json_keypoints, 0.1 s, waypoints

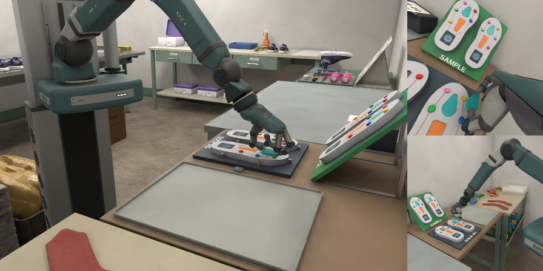R 642 283 48, -3 13 -99, 97 24 0, 26, tips 16 19 106, 16 76 108, 6 44 66. Camera 1171 -352 388, -74 58 -34, 62 79 0
{"arm": {"points": [645.6, 267.6, 167.3, 619.7, 277.2, 48.3, 664.2, 288.4, 48.4], "thumb": [16.3, 18.8, 106.4], "index": [16.2, 75.6, 107.6], "middle": [6.2, 43.7, 66.1]}}

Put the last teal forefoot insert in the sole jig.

{"arm": {"points": [594.4, 358.3, 166.3, 573.3, 368.8, 47.6, 601.9, 380.5, 47.6], "thumb": [16.1, 20.5, 106.1], "index": [16.0, 73.2, 107.2], "middle": [6.2, 43.7, 66.0]}}
